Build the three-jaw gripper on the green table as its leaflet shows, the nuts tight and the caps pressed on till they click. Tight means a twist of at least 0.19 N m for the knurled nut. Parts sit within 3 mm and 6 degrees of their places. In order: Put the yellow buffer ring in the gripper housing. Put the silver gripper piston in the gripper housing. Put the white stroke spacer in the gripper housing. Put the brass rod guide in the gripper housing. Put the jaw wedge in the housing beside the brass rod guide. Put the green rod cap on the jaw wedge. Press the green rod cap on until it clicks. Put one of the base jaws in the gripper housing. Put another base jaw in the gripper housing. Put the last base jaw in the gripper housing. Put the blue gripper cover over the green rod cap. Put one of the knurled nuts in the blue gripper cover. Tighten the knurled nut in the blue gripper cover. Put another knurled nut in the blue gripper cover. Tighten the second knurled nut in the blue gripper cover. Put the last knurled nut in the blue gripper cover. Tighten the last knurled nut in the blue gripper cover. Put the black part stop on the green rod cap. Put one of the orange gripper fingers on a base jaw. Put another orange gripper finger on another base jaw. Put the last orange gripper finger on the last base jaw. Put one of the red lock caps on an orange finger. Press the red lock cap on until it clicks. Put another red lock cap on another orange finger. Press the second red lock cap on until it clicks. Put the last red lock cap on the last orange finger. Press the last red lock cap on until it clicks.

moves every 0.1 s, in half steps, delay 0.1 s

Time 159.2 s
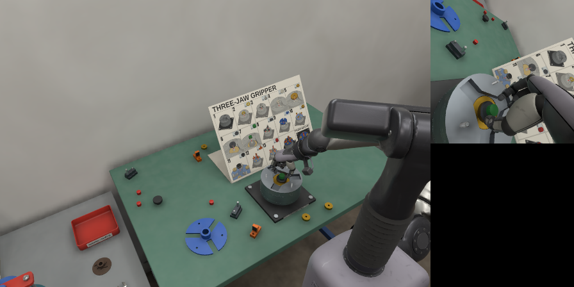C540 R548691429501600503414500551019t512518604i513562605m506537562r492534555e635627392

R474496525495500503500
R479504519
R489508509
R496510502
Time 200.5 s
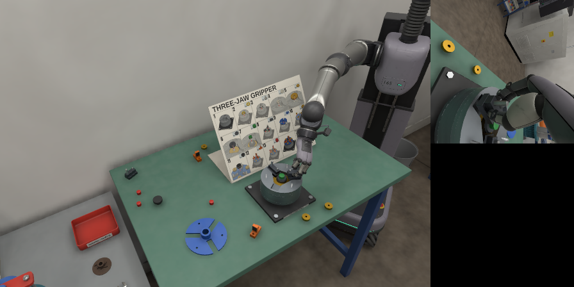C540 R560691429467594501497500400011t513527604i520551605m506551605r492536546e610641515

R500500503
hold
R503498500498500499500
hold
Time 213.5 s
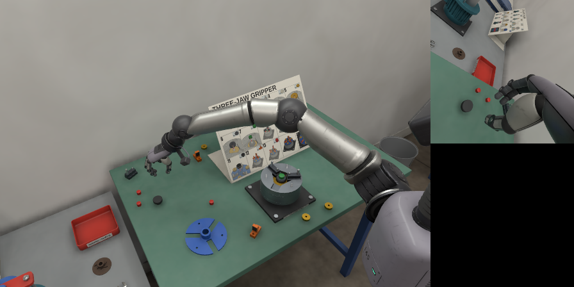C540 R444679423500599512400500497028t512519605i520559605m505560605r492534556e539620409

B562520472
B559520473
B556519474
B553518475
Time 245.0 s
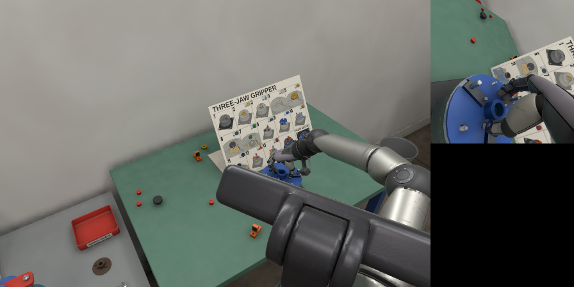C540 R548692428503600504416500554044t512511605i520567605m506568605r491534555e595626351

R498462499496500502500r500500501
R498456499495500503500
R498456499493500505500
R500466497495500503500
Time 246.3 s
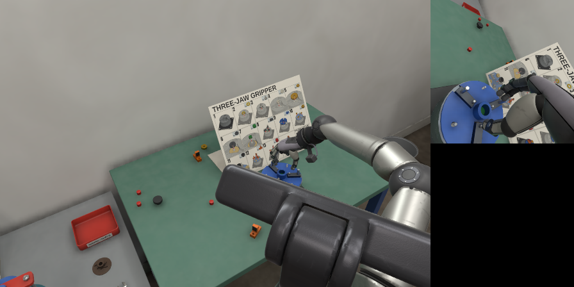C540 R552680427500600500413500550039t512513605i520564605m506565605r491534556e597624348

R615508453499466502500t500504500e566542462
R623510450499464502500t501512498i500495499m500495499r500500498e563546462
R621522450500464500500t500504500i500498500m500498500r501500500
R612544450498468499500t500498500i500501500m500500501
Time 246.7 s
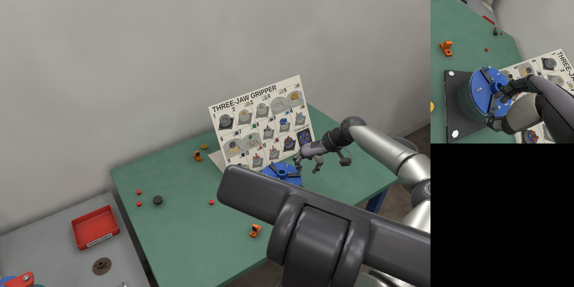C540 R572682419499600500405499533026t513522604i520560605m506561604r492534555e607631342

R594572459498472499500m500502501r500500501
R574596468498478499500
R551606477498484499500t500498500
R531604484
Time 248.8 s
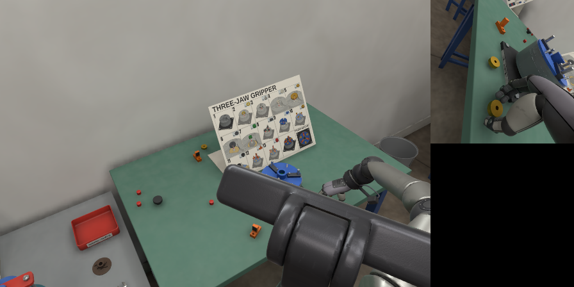C540 R588717412500600500401500517034t512516604i520563605m506563605r492534555e610645344

hold
Rt500505500i500496500m500494500
hold
Rt500505500i500496500m500494500
Rt500504500i500496500m500494500
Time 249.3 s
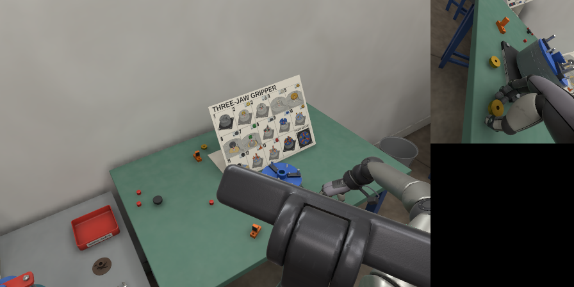C540 R588717412500600500401500517026t513520604i520559605m506558606r492534555e610645344

Rt500504500i500496500m500494500
Rt500499500i500496500m500500499
Ri500496500
Ri500495500
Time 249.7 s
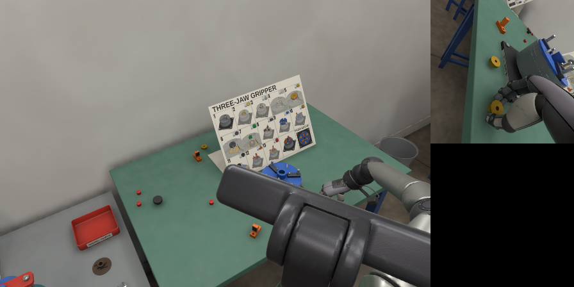C540 R588717412500600500401500517022t513521605i520555605m506556606r492534555e610645344

Ri500495500
Rt500505499i500499500m500498500
Rt501511498i499498499m500496499r500500498
hold
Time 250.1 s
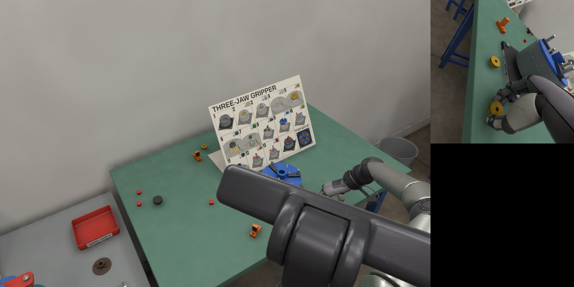C540 R588717412500600500401500517021t512520604i520553606m506556605r492534555e610645343

R498496499t501510498i499496499r500500497
R498492499t501511497i499495498m499495498
R498482499t501512497i499494498m499494498r500500498
R498472499r500500498
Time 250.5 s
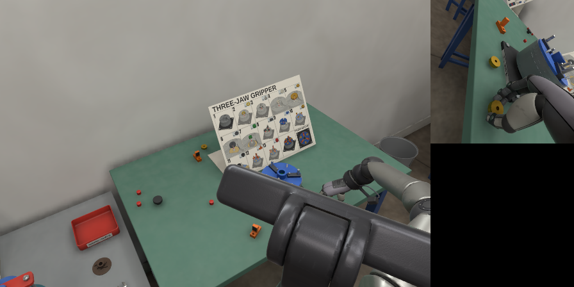C540 R588717412500600500401500517019t513523604i520553605m505556605r492534552e610644343

R498466499r500500498
R498464499r500500498
R498472499
R497482497r500501498
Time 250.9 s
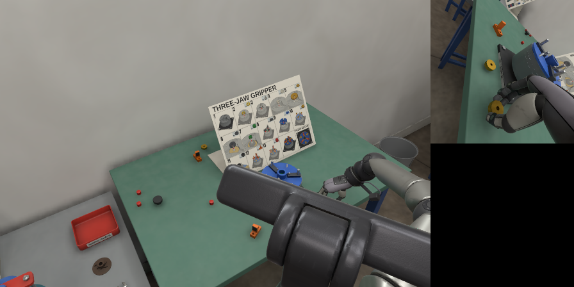C540 R588712412500600500401500517019t513523604i520553605m505555605r492534550e611643342

hold
hold
Rr500501498
hold
R498494499
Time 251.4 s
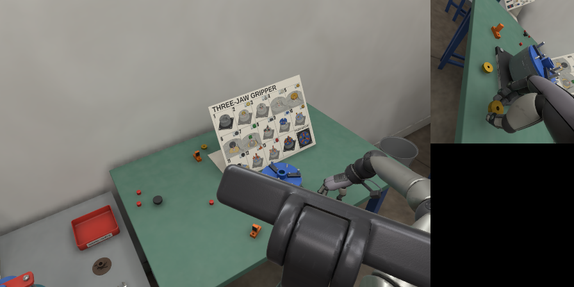C540 R588711412500600500401500517019t513523604i520553605m505555605r492536547e611642342

R496476502
R492452506502504501500
R479420522502510501500
R468400538502518501500
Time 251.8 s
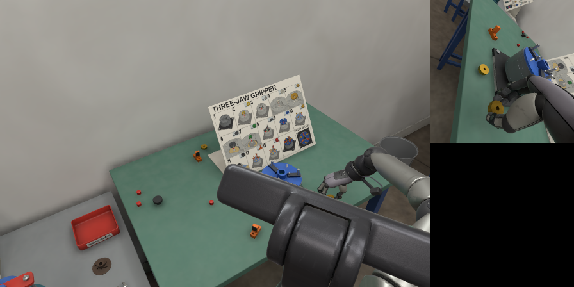C540 R587704414500600500402500519019t513523604i520553605m505555605r492536547e611640341

R452392557501524498500
R441398570500528500500
R427410577500530500500
R418424580500530500500
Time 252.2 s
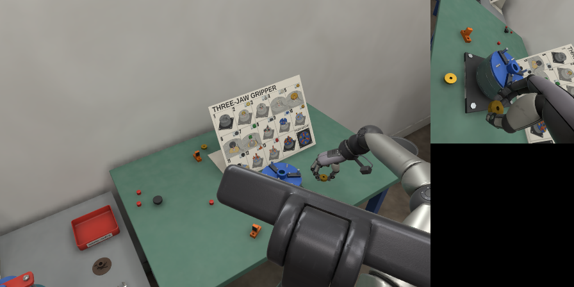C540 R578688424500600500406500533019t513523604i520553605m505555605r492536547e604633346

R402446577501532498500
R393470572501534498500t500511497
R397502560502532501500t500513497i499493498m500494498e438500539
R415526546502528501500t500515495i499492497m500493497
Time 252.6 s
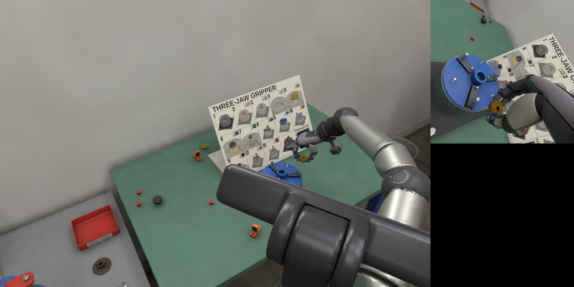C540 R562681437501600500413501550019t512523604i520553605m505555605r492536547e591629354

R446542527502518501500t501517495i499491497m500492497
R474544512
R490532502
Rt501511497i499495498m500494498
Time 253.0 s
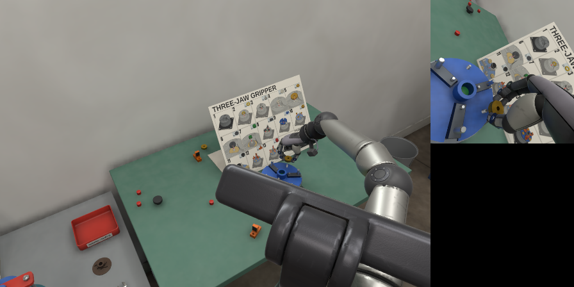C540 R555688440500600500417500556018t511523604i520552605m505555605r492536547e588632357

hold
hold
Rt502511497
hold
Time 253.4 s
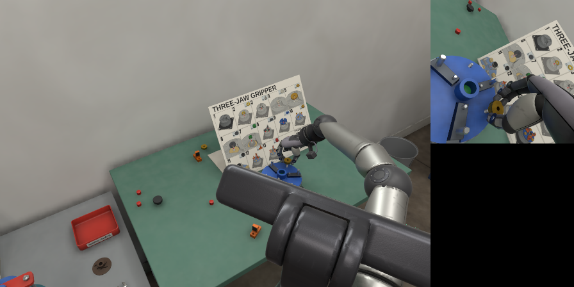C540 R555689440500600500417500556019t511523604i520553605m505555605r492536547e588632357

hold
hold
R500496497
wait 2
R498498496503502497500
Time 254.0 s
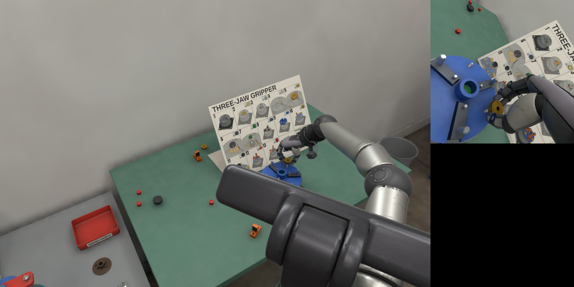C540 R555689440500600500417500556019t512522604i520553605m505555605r492536547e588632357

R498500493508502494500
R496502492511500493500
R496504492
R497504495
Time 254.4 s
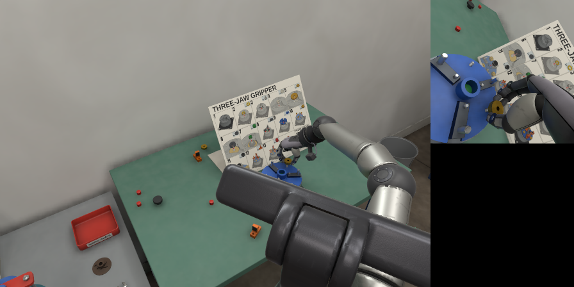C540 R555690440503600504418500557019t512522604i520553605m505555605r492536547e590630356

R498506499501500498500
R498506499
R498508499
R498506496
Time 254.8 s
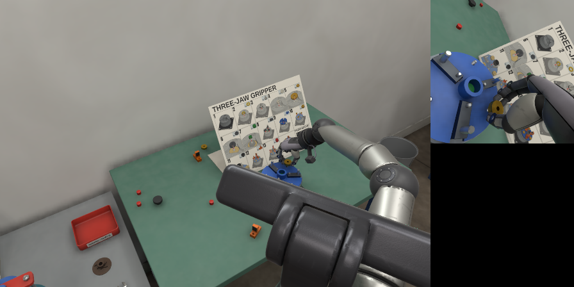C540 R555691440503600505418500557019t512523604i520553605m505555605r492536547e590631356

R500506497
R500504497
hold
R500500497
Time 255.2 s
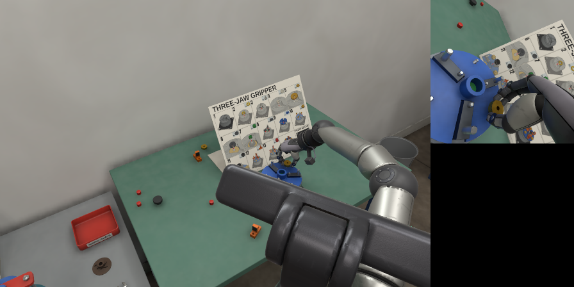C540 R555692440503600505418500557019t512523604i520553605m505556605r492536547e590631356

hold
Rt501512497i499493498m500493497
Rt501514496i499492498m500492497
Rt502516496
Rt502516495i498491497m500491496
R500498497500508500500
R500498497496544505500
R500498497491586508500
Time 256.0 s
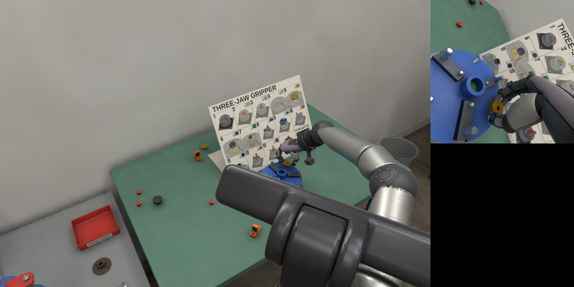C540 R555692440503600504422500562018t512523604i520553605m505555605r492536547e590630355

R498500496491618508500
R500500494495634506500
R502500494499640502500t504515496i499492498m500491497
R505498494501642498500
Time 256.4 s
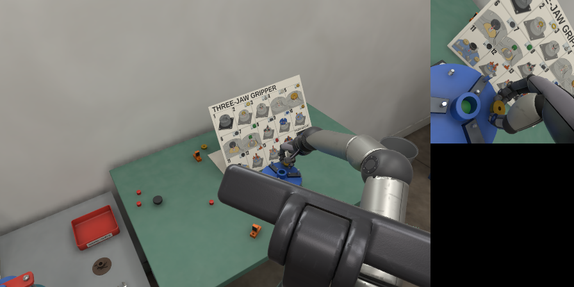C540 R554693440500600498480502598018t509524604i519553605m505557605r492536547e573613353

R507496495503644497500
R505496497503644497500t505512497i498490497m499488496
R503496497504642498500
R498498496504640498500t500512496i498488496m499491496
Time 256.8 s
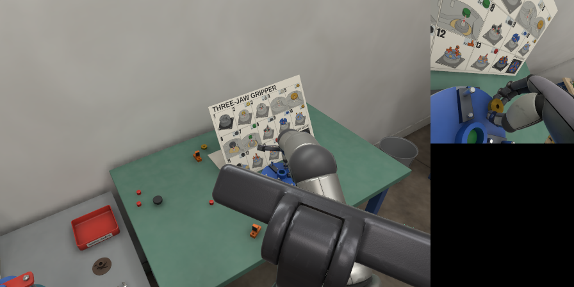C540 R555692440500600499557501582018t516524604i520554605m505554604r492536547e538615353

R497498495503632497500
R497498495501624498500t497515496i498490497m500494498
R495498493500598497500
R496498492500560497500
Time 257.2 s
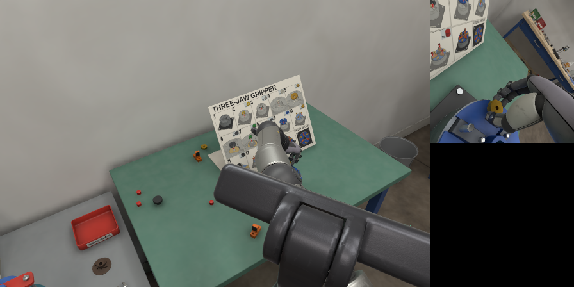C540 R555692441499600500597501525018t513523604i520553605m505554604r492536547e532632359

hold
hold
hold
hold
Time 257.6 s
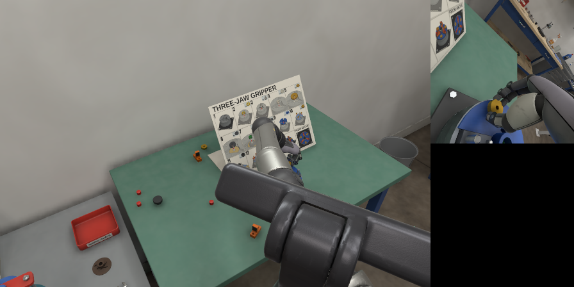C540 R555692440500600500599500513018t513523604i520554605m505554605r492536547e533636361

R498496496500500500500
hold
hold
hold
R498496496500500500500
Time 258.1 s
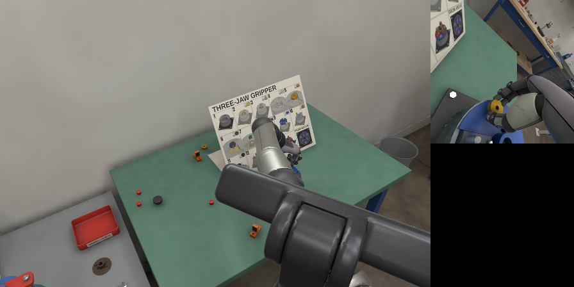C540 R555692441501600500599499513018t513523605i519553605m505554605r492536547e534636361

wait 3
Rt499514495i499491497
R498498493500498500500t499507498i500496499m500497499
R498498493499496502500t500499500i500501500m500501500
R496498492499490502500t500499500i499502500m500502500
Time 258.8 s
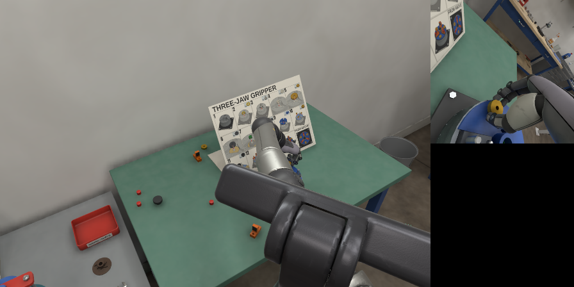C540 R555692440501600500599499513020t513522604i520554605m505555605r492536547e533636361

R498498493499480502500t500497500i499503500m500503500
R497500495500448500500t500497500i499503500m500504500
R497498497500412500500i500502500m500502500
R498498496500380500500
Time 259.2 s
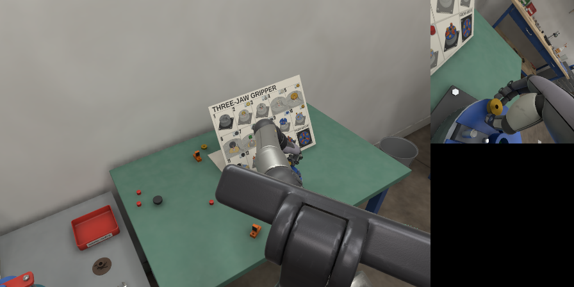C540 R555693440500600500593500537027t513519605i519558606m505559605r492536547e530629357

R500498494500362500500i500502500r500499503
R501498493500354500500m500501500r500499504
R497500495502350501500t499500500i500501500r500499504
R493498496502350501500r500499505
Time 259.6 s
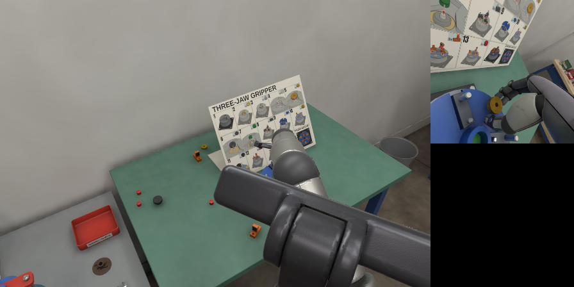C540 R556693439500600498538502592029t513518605i519560606m505559605r492535550e543612353

R488496498503352503500r500499504
R492492501505352504500t500501500i501498499
R499488502505352504500m501499500
R510486503506356502500m501498500
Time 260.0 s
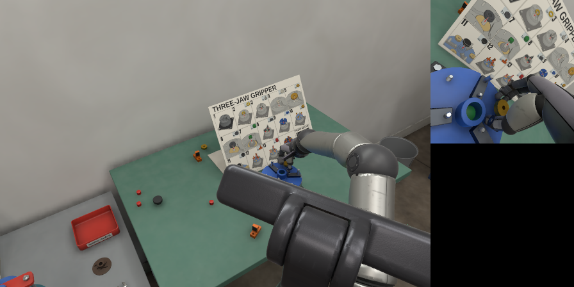C540 R553693439501600498455502589028t513519605i520559605m505560605r492534554e581619354

R519490503503364503500r500500501
R517496499502380504500t500505500i500496500m500495500
R508500496502418504500r500500501
Rt500505500m500495500
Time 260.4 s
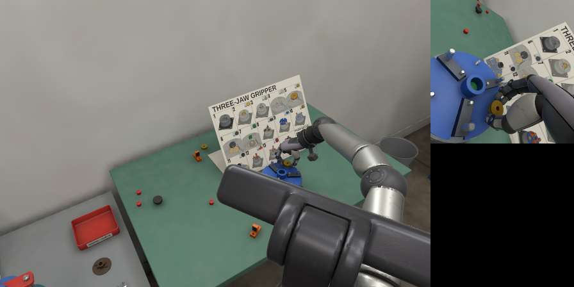C540 R555692440501600500408500540022t513522605i520556605m505557605r492534555e585637360

R501498496502490501500t500499500i500496501m499500500
R501498496500518500500t500499500
R500498497498558499500i499495500m500500499
R500500497498596499500t500506499i499498499m500496499
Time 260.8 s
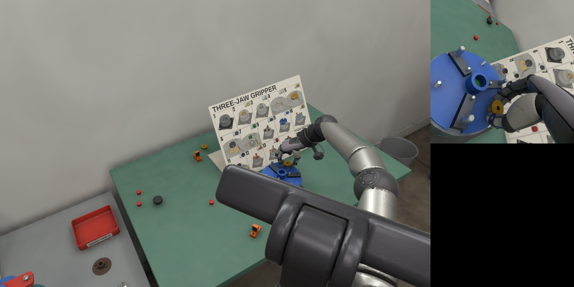C540 R555692440500600500411500545022t513521605i521554606m505558605r492534555e586636359

R495500496500624500500t501513497i499495498m500493498r500500498
R495502496500640500500t501519494i498493497m500490497
R498500496502646501500i499492497r500500497
R505500497503648500500t503516495m500490497
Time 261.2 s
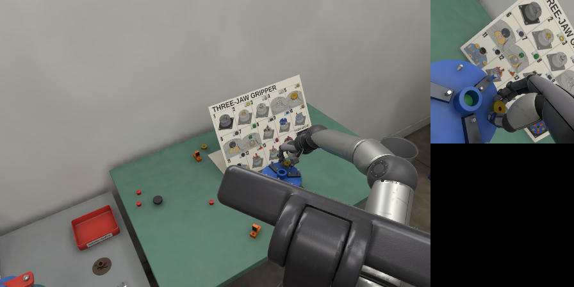C540 R554693439500600498464502593016t511525604i520551604m505557605r492534553e579617354

R510496498501650498500m500488496r500500498
R510496498503652497500t505514496r500500498
R507494498503654497500t503513496i498492498r500500498
R503496497503654497500
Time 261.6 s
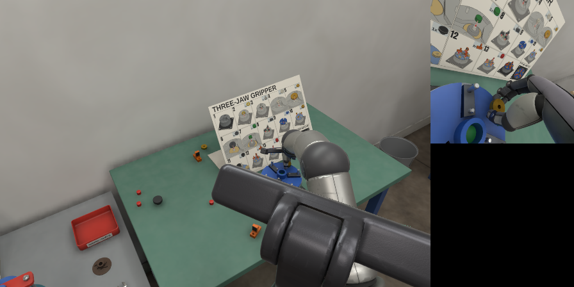C540 R555693440499600498547502588017t517525604i521554605m506556605r492534551e541613353

R500496494503644497500t496515495m499490496r500500498
R498496493501630498500
R498498493500612497500t494517495m500493497r500501498
R498498490498576499500
